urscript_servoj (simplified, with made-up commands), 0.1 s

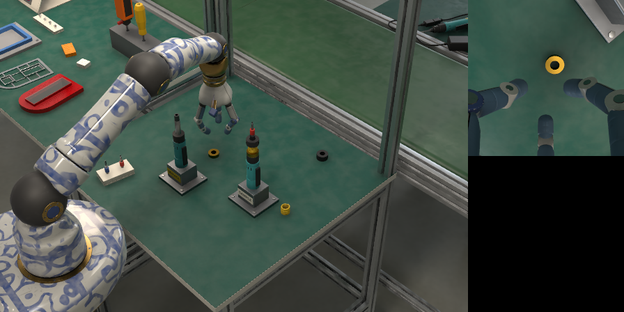R joints -5 59 26 63 -25 63 -79, 634 185 845, 1 0 -100, -34 94 0, 44, tips 0 -30 147, 26 15 147, -26 15 147. Torso joints 505. Base. Camera -258 -1103 2097, 45 61 -66, 79 -61 -3
servoj([-0.0821, 1.0314, 0.4620, 1.0911, -0.4436, 1.1041, -1.3766])
rq_move(176)
set_thumb([0.000, -0.030, 0.147])
set_index([0.026, 0.015, 0.147])
set_middle([-0.026, 0.015, 0.147])
set_torso([0.505])
set_base([0.000, 0.000, 0.0000])

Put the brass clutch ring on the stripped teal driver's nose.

servoj([-0.0810, 1.0428, 0.4476, 1.1680, -0.4553, 1.0190, -1.3500])
set_thumb([0.000, -0.029, 0.146])
set_middle([-0.026, 0.014, 0.147])
set_base([0.000, 0.000, 0.0001])
